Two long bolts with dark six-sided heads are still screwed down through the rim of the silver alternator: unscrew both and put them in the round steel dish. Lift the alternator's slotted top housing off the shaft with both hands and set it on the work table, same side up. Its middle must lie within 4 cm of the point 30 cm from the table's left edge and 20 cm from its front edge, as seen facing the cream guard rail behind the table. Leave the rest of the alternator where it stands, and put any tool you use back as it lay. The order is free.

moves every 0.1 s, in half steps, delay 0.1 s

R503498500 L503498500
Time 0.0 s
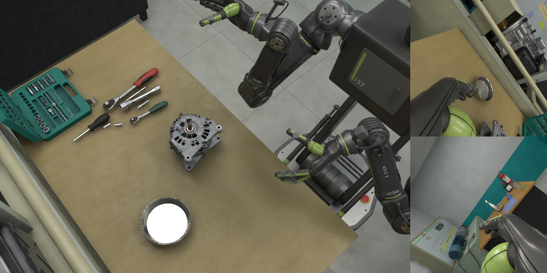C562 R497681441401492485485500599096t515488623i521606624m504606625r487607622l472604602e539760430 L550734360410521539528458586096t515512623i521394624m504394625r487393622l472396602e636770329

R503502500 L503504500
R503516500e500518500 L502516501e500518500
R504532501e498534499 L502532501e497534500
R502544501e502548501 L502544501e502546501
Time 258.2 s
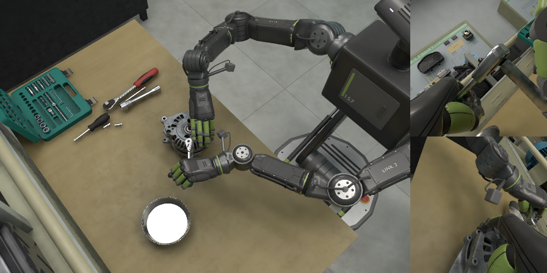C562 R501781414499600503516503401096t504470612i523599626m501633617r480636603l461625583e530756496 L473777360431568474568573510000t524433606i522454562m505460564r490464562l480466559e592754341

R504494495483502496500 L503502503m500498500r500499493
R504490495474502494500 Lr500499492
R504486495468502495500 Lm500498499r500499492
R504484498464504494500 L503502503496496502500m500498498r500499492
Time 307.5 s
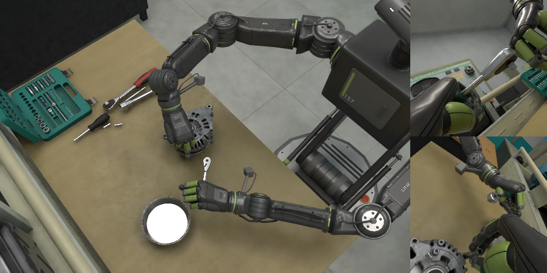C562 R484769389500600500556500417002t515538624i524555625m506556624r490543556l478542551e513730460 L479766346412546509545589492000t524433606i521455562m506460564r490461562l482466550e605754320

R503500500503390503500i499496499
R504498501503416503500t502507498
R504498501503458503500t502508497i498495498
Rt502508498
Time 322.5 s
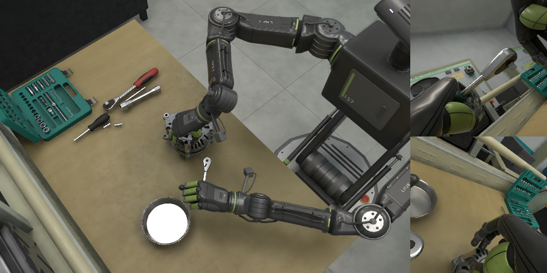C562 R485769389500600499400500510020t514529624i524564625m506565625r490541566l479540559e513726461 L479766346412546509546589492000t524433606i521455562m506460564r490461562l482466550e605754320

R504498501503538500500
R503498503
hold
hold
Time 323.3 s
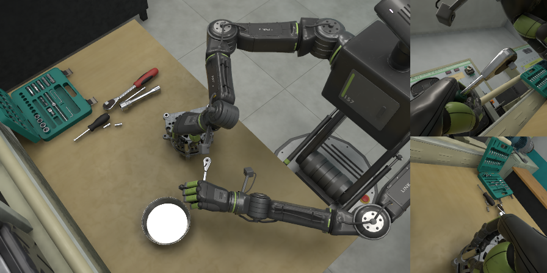C562 R485769389500600500406500535013t515533624i524561625m507561625r490541566l479540559e513726456 L479766346412546509545589492000t524433606i521455562m506460564r490461562l482466550e605754320

Rt500503500i500496500
Rt500503500m500496500
Rm500499500r500500499
Rt501507498i499497499m499498499r500500497l500500498
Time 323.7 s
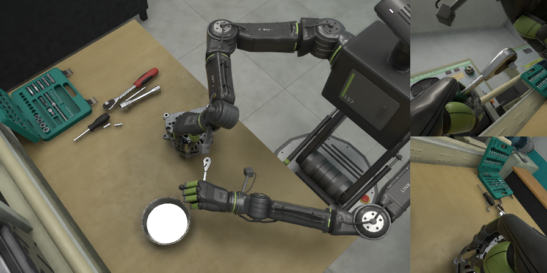C562 R485769389500600500406500535007t515536624i524557625m507557625r490541566l479540559e513726456 L479766346412546509545589492000t524433606i521455562m506460564r490461562l482466550e605754320

Rt501505498
Rt500504499m500499500r500500497l500500497
R503498500500472500500t500502500i499496499r500500497
R503496500502430501500r500500497l500500498e504498565
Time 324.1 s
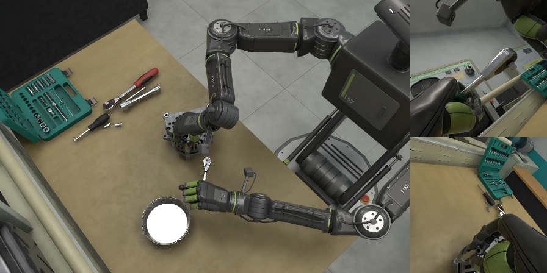C562 R485769389500600500406500533004t515537624i524557625m506556624r490541563l479540556e513726458 L479766346412546509545589492000t524433606i521455562m506460564r490461562l482466550e605754320

R503496503502400501500t501504499m500499500l500501498
R503496503502392501500t501505498m500499499r500501498
R502498501502394501500t500507498i499496499m500498499r500501498l501501498e520504580
R503496500500396503500t500507498i499495498r500501497l500501498
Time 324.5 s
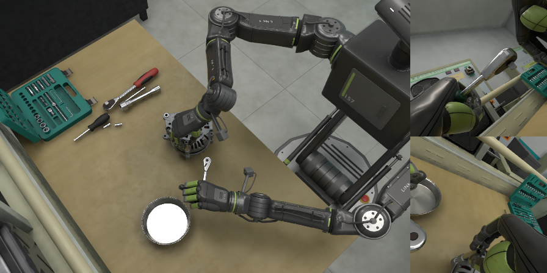C562 R485769389500600501407501464004t516537624i523557625m506556624r490541560l478541554e516727476 L479766346412546509545589492000t524433606i521455562m506460564r490461562l482466550e605754320

R503496500499402502500t500509497i499494498m500497499l500501498
R501496498499408502500r500501498l500501498
R500496500499412502500t501509497m499496498
R500496500500414500500t502509497m499495498r499501499
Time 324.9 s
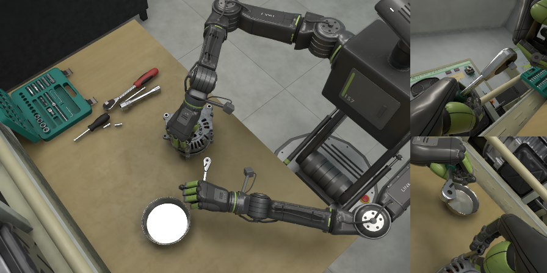C562 R485769389500600501453501412003t514538624i523556625m506556625r490542557l478542551e518728482 L479766346412546509545589492000t524433606i521455562m506460564r490461562l482466550e605754320

R500498500500414500500r499501499
R500498500502410501500
R500498500502404501500
R501498498502398501500e481500410
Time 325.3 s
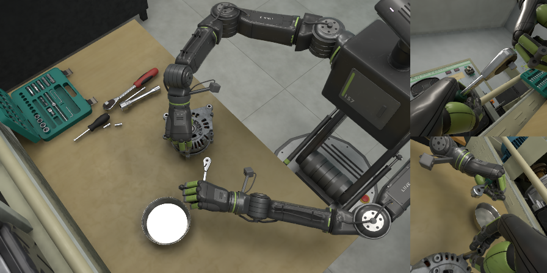C562 R484768389500600500517500402002t515538624i524556625m506555624r490543556l478542551e515731473 L479766346412546509545589492000t524433606i521455562m506460564r490461562l482466550e605754320

R501500498502394501500
R501498498503390503500
R503498500503390503500
R504500501503406503500
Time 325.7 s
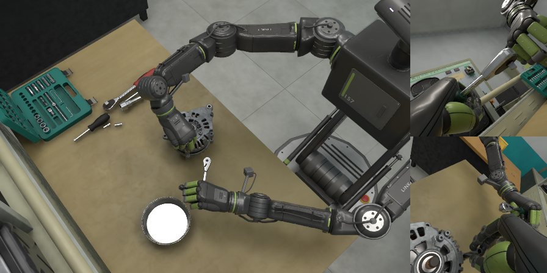C562 R484768389500600499582499443002t515538624i524556625m506555624r490543556l478542551e513729447 L479766346412546509545589492000t524433606i521455562m506460564r490461562l482466550e605754320

R504498501503448503500
R503498503
Rt502507498m500497499
Rt502505499i499496499m500498499
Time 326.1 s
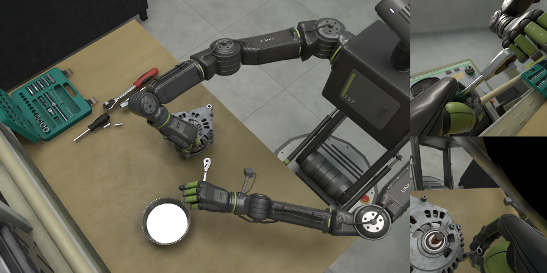C562 R484768389500600499596500473002t514539623i524556625m506555624r490543556l478542551e515727439 L479766346412546509545589492000t524433606i521455562m506460564r490461562l482466550e605754320

hold
hold
Rt501505499m500499500
Rt501504499i500497499r500500501l500500501
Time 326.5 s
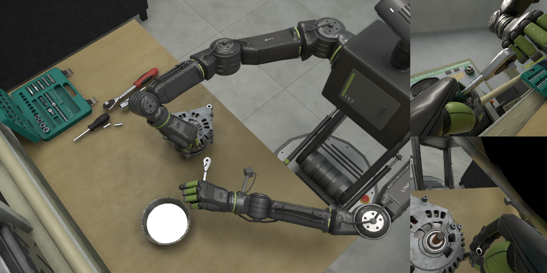C562 R484768389500600500596500473003t515538624i523556626m506555624r490543556l478542551e515727439 L479766346412546509545589492000t524433606i521455562m506460564r490461562l482466550e605754320

R504498501500502500500t500502500i500499500r500500501
R504498501500510500500t500499500i500501500m500500499r500500499l500500499
R502498501500542500500t500497500i500503500m500503500r500500499l500500499e490506554
R502498501497580500500t500495500i500505500m500505500
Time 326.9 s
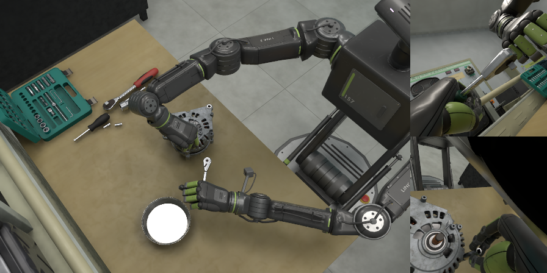C562 R484768388500600500594500466005t515536625i524557626m506555624r490543556l478542551e514728444 L479766345412546509545589492000t524433606i521455562m506460564r490461562l482466550e605754320

R503496503497602500500t500493500i500508500m500508501r500500503l500500502
R506494502496608499500t500495500i500506500r500499504l501498505e504514625
R507494501496608499500i500503500r500497504l502497505
R506494499496604499500m501501500r500498505l501498505
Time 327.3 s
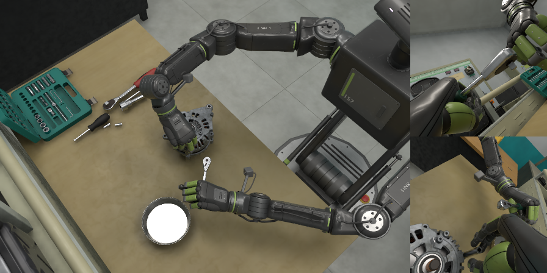C562 R484769389499600501547501412019t515530624i524564626m506563625r490542559l478541554e514730470 L479766346412546509545589492000t524433606i521455562m506460564r490461562l482466550e605754320

R507494498496598499500r500501504l500500503
R507494498496590499500r500501503l500500503e514484553
R506496499496586499500r500500502
R506496499496586499500
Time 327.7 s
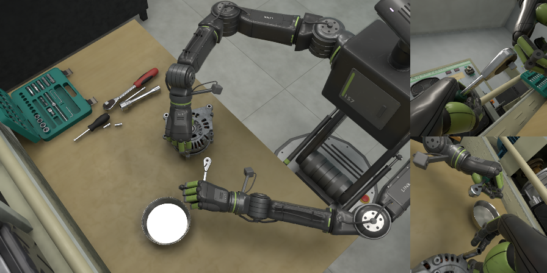C562 R485768389500600501478501402019t515530624i524564626m507564625r490541564l478539559e518728482 L479766346412546509545589492000t524433606i521455562m506460564r490461562l482466550e605754320

R506496499498586499500r500499501
R504496498498590499500m500501500
R503498497498598499500r500500501
R501498498498604499500
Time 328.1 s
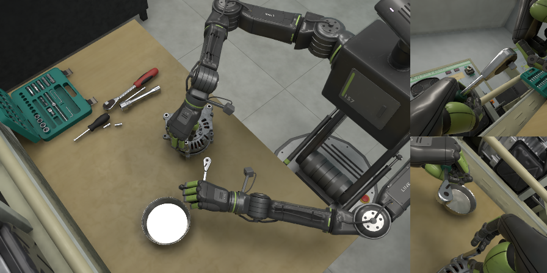C562 R485769389500600500423500436020t515530624i524564626m507564625r490540565l479539559e517727479 L479766346412546509545589492000t524433606i521455562m506460564r490461562l482466550e605754320

R503498500498606499500
R503498500498608499500
R503498500501608498500e488494397
R503498500501580498500
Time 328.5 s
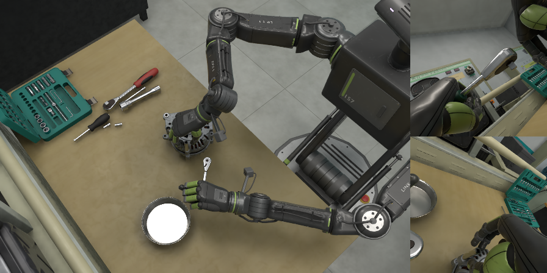C562 R485769389500600499400500509020t515530624i524564626m507565625r490540566l479539559e513726461 L479766346412546509545589492000t524433606i521455562m506460564r490461562l482466550e605754320

R503498500503538500500
R504498501
R504498501501502498500
hold
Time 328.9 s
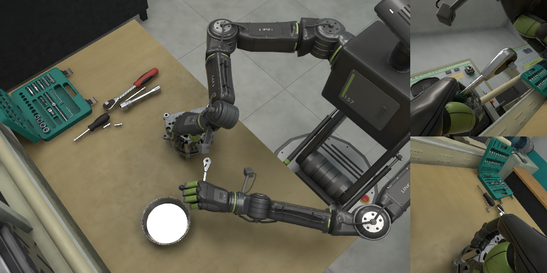C562 R485768389499600500406499535020t515530624i524564626m507565625r490540566l479539559e513726456 L479766346412546509545589492000t524433606i521455562m506460564r490461562l482466550e605754320

Rt500501500i500498500m500499500
Rt500505500i500494500m500496500
hold
Rt500505500i500494500m500495500
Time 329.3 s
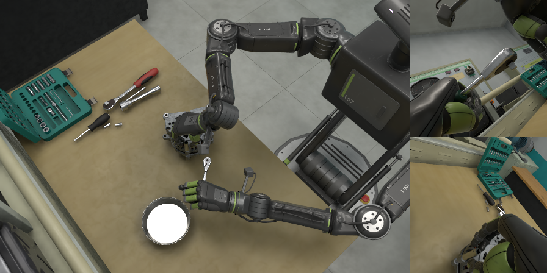C562 R485769389500600500407500536014t515532624i524561626m507562625r490540566l479539559e513726456 L479766346412546509545589492000t524433606i521455562m506460564r490461562l482466550e605754320

Rt500504500m500495500
Rt500501500m500499500
Rt501506498i499496498m500498499r500500499l500500499
Rt501508497i499495498m500498498r500500497l501500497
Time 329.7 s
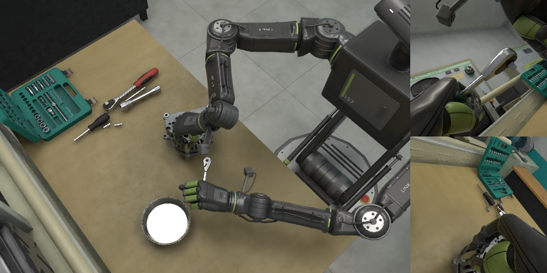C562 R485769389500600500407500536007t515536625i524557626m507558625r490540566l479539559e513726456 L479766346412546509545589492000t524433606i521455562m506460564r490461562l482466550e605754320

Rt501504499i499497499m500499500
R503498500500472500500i499497499r500500497
R503496500502428501500t501504499i499496499m500499500r500500497l500500498
R503496503500400503500t500506498m499498499l500500498
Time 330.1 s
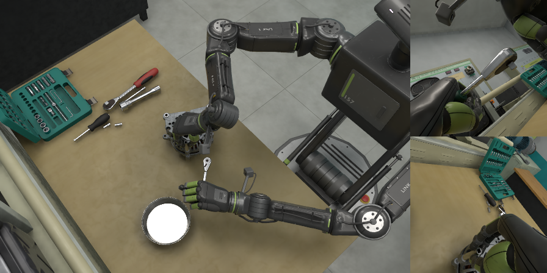C562 R485769389500600500402500521005t515537624i524556625m507557625r490540562l479539556e513726462 L479766345412546509545589492000t524433606i521455562m506460564r490461562l482466550e605754320

R503496503500392503500t500507498i499495499r500500497l500500498e515504592
R503496503502394501500t500508498i499494498m500498499r500501497l501501498
R503496500502398501500m500497499l501501498
R501496498499402502500t500508497r500501498l500501498
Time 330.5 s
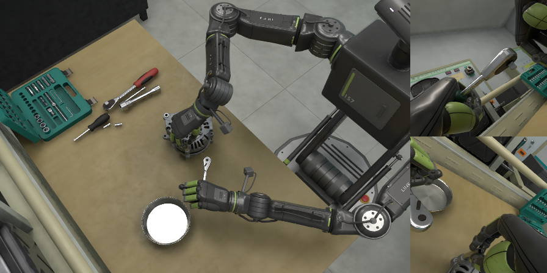C562 R485769389500600501416501446003t515538624i524556626m506557624r490541559l479540553e517727479 L479766346412546509545589492000t524433606i521455562m506460564r490461562l482466550e605754320

R500496500499408502500r500501498
R500496500499412502500t501506498l500501499
R500496500499414502500r500501499l500501499
R500496500500414500500t502507498m500496498e490506471
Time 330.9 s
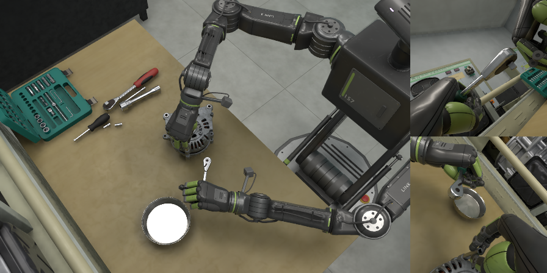C562 R485769389500600500468500405002t514539624i524555625m506557625r490542557l479541552e517729481 L479766346412546509545589492000t524433606i521455562m506460564r490461562l482466550e605754320

R499498502502410501500r499501499
R500498500502404501500
R501500498502398501500t501508497
R501498498502394501500
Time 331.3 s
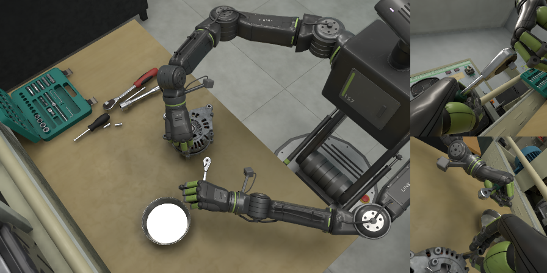C562 R484768389500600500536500407002t515538624i524555625m506557624r490543556l478542551e514731468 L479766346412546509545589492000t524433606i521455562m506460564r490461562l482466550e605754320

R503498500503392503500e492484374
R503500500503390503500
R503498500503406503500
R504498501503448503500
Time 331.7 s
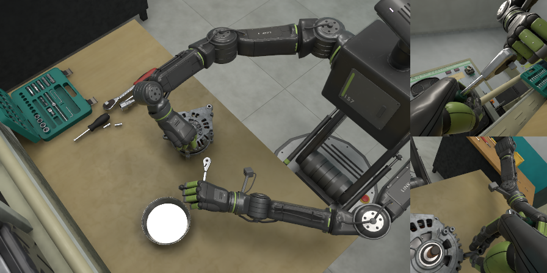C562 R484768389500600499591499459002t514539623i524555625m506557624r490543556l478542551e514727441 L479766346412546509545589492000t524433606i521455562m506460564r490461562l482466550e605754320

R503498503503484503500
Rt502507498
Rt502505499i499497499
R504498501502502501500t501503499i500498499m500498499
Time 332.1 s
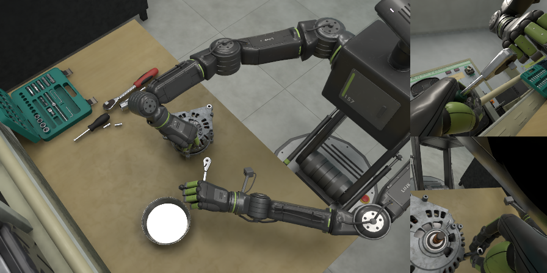C562 R483768389500600499596500473002t514538623i524555625m506557624r490543556l478542551e515727439 L479766346412546509545589492000t524433606i521455562m506460564r490461562l482466550e605754320

R506496499502506501500t500501500i500499500m500499500
R503496500500524500500t499499500i500502500m500502500
R502496501500562500500t499497500i500504500m500504500e489512576
R503496503497592500500t500494500i500508500m500507500r500499501l500499501
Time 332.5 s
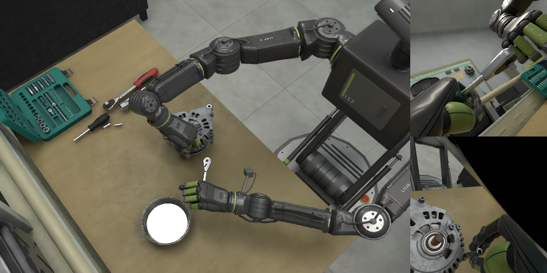C562 R483768388500600500592500460005t513537624i524556625m506558624r490543556l478542551e513728447 L479766345412546509545589492000t524433606i521455562m506460564r490461562l482466550e605754320

R505496504496606499500t501493500i500508500m500507501r500499504l500498504
R504494501496608499500t501495500m500503501l500499503e509508618
R506496499496606499500t501498500i500502500r500499507l501499505
R507494498496600499500l501499504
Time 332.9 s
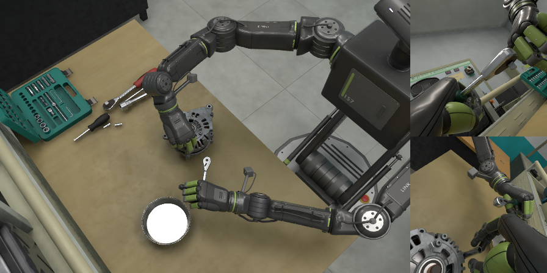C562 R484768389500600501538501407019t514530624i524564625m506564625r490541560l478540554e515730472 L479766346412546509545589492000t524433606i521455562m506460564r490461562l482466550e605754320

R507496498496594499500r500499505l501499504
R507494498497588500500
R506496499497586500500
R504496498497588500500l500500501
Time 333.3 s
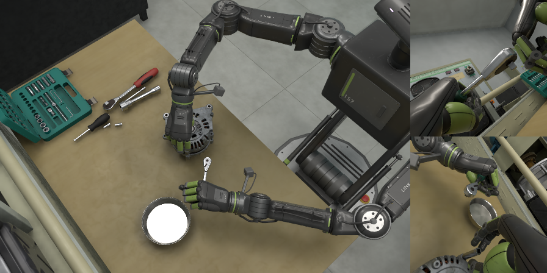C562 R485768389500600501470501405019t514530624i524564625m506564625r490540566l479539559e518728482 L479766346412546509545589492000t524433606i521455562m506460564r490461562l482466550e605754320

R504498498497592497500
R504498498497596497500
R503498500498602499500
R504496498498606499500e481490428
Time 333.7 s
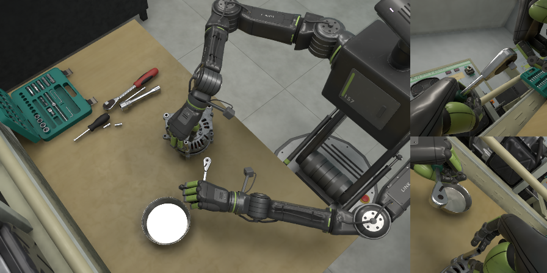C562 R485769389500600500416500446019t514530624i524564625m506564625r490540566l478539560e516727477 L479766346412546509545589492000t524433606i521455562m506460564r490461562l482466550e605754320

R503498497498608499500
R501498498501608498500
R503498500501594498500e492496406
R504498501501556498500
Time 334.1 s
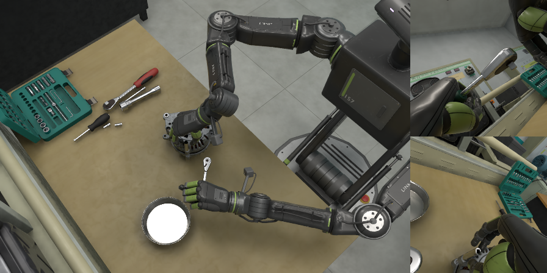C562 R485768389500600499402500520019t515530624i524564625m506564625r490540566l478539560e513726459 L479766346412546509545589492000t524433606i521455562m506460564r490461562l482466550e605754320

hold
hold
hold
Rt500504500i500496500m500495500
